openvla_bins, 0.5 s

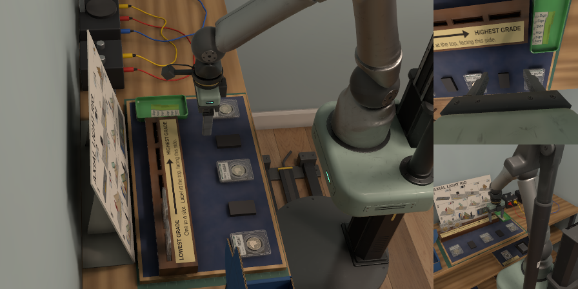R -29 -66 1517, -6 65 76, -14 -76 63, 78. Camera 2043, 7 -64 -76

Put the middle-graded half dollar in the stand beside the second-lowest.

141 92 180 139 182 83 180
